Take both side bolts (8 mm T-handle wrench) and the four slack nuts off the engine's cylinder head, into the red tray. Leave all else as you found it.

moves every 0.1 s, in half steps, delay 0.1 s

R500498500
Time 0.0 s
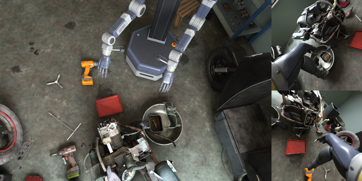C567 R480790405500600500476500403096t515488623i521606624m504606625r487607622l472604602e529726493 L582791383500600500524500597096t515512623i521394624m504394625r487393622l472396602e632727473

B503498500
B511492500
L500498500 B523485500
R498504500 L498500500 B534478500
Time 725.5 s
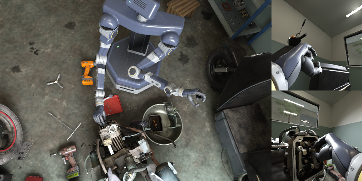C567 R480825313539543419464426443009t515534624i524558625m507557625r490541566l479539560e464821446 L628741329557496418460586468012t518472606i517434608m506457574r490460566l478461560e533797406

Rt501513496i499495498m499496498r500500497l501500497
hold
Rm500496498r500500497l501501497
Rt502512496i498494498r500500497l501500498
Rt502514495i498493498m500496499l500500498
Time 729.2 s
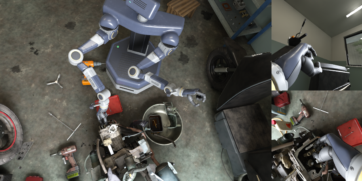C567 R480825313539543419443581516013t514532624i523561625m506559624r490542558l478541553e432753405 L628741329557496418460586468012t518472606i517434608m506457574r490460566l478461560e533797406

Rm500502501r500499504l500499503
Rm500498500r500500504l500500503
Rr500500502l500500502
Rr500500502
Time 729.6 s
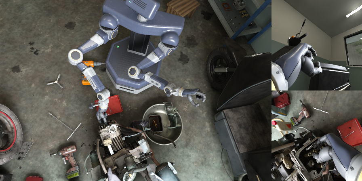C567 R479824313539543418444581516016t514532624i523561625m506563625r490541563l478540557e432753405 L628741329557496418460586468012t518472606i517434608m506457574r490460566l478461560e533797406

Rr500500502
Rr500500502l501500501
R500500500502502496500i501503501r500499501
R498498504510510479500
R495496508521522458500
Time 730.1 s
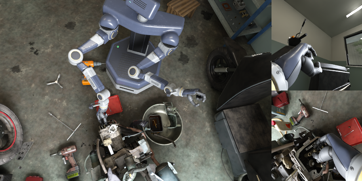C567 R480824313539543419447583518016t514532624i524561625m506563625r490540566l479539559e432753406 L628741329557496418460586468012t518472606i517434608m506457574r490460566l478461560e533797406

R495496508531534437500
R497496506537542420500
R498496502540546412500i500499499
R500498500542546410500
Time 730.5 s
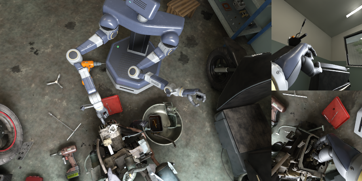C567 R479824314538543418502588547017t514532624i524564626m506563625r490540566l479539559e428761410 L628741329557496418460586468012t518472606i517434608m506457574r490460566l478461560e533797406

R502500500542546410500
R502500502542546410500
R500500502542546410500
R500500500542546412500
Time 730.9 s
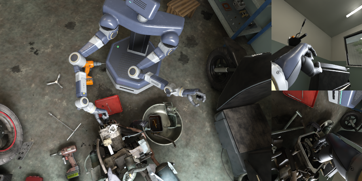C567 R479824314539543419569544557016t514532624i524563625m506563625r490540566l479539559e430775414 L628741329557496418460586468012t518472606i517434608m506457574r490460566l478461560e533797406

R502500500542546412500
R502500502540546412500
R502500502540548412500
R500500502542548412500
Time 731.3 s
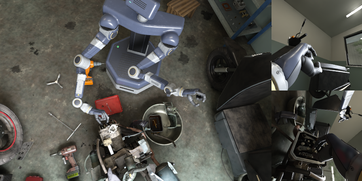C567 R478824314539543419591472529016t514532624i524563625m506563625r490540566l479539559e435790419 L628741329557496418460586468012t518472606i517434608m506457574r490460566l478461560e533797406

R502498502542546412500
R502498502540546412500
R502498502540548412500
R502498502542548412500
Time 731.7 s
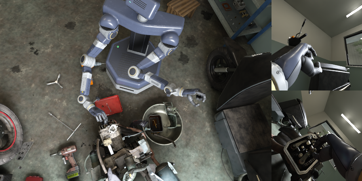C567 R479825315539543419554418483016t514532624i524563625m506563625r490540566l479539559e442806431 L628741329557496418460586468012t518472606i517434608m506457574r490460566l478461560e533797406

R502498500542546412500
R502498500539546416500m500501501
R504500502534538429500
R502500502526528447500
